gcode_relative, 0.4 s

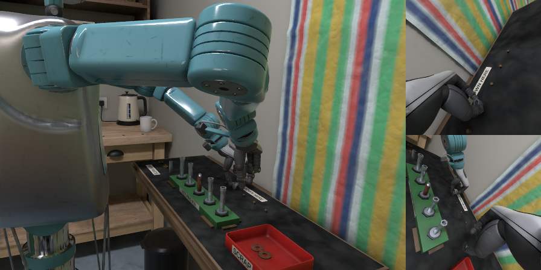R 463 -201 146, 1 0 -100, 87 49 0, 13, tips 15 27 125, 15 67 126, 7 43 74. L 583 38 41, 0 0 -100, -90 43 0, 5, tips 16 -32 124, 16 -58 125, 7 -46 63. Base. Camera 37 -815 422, 43 88 -21, 90 -43 4

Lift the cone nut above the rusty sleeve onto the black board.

T1 G91 G1 X0.0 Y0.0 Z0.0 A0.0 B0.0 C0.0 S13.6
T2 G91 G1 X0.1 Y0.1 Z-6.7 A0.0 B0.0 C0.0 S0.0
